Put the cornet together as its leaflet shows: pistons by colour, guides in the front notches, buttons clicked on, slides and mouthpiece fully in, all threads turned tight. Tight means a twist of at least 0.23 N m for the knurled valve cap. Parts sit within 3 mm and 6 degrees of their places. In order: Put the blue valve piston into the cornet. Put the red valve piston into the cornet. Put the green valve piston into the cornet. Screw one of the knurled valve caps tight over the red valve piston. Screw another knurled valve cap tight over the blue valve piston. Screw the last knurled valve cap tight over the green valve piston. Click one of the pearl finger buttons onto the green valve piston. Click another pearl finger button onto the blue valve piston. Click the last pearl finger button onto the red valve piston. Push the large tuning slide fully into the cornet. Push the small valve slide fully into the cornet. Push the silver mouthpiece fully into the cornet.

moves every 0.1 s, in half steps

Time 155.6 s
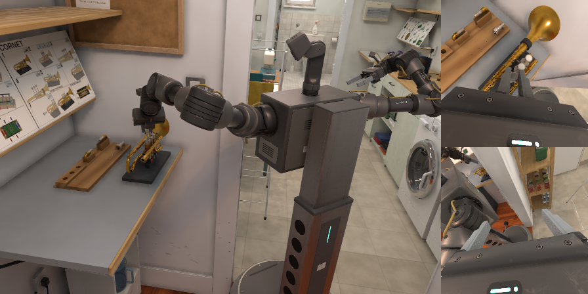C525 R662598657414549489498518598110e738602608 L432627560477577560593500536016e490571469

L498512500
L498514500
L498510500500500502500
L500506500
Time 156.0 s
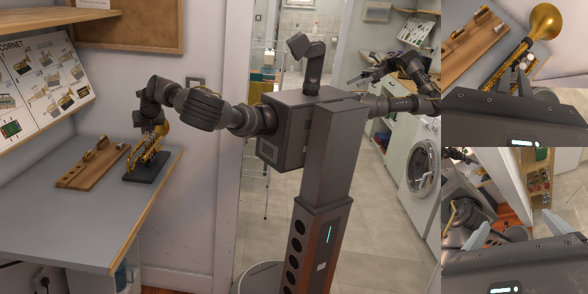C525 R662598657414549489498518598110e738602608 L432629560477577560593500536016e489572469

L500504500
hold
L500504500
hold
hold
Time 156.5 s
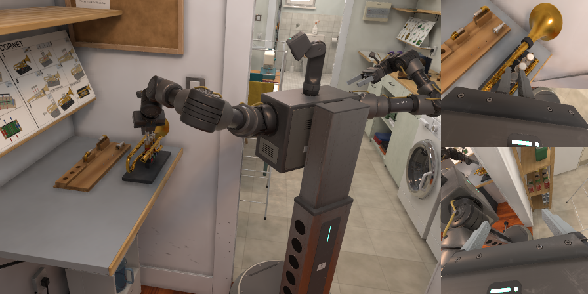C525 R663598657414549489498518598110e738602608 L432629560476576560593501536016e489573469

hold
L500508500
L498514502
L498518502
L498522502
